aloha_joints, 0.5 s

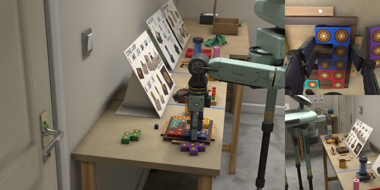R joints -93 102 78 116 73 95 -3, 579 231 33, 0 0 -100, 38 93 0, 63. Torso joints 593. Base. Camera 1008 1533 680, -17 -92 -35, -98 18 0
[-1.629, 1.786, 1.355, 2.027, 1.280, 1.661, -0.047, 0.52, 0.593, 0.000, 0.000, 0.000]

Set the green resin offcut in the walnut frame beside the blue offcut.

[-1.492, 1.809, 1.320, 1.879, 1.259, 1.733, 0.237, 0.61, 0.593, 0.000, 0.000, 0.000]
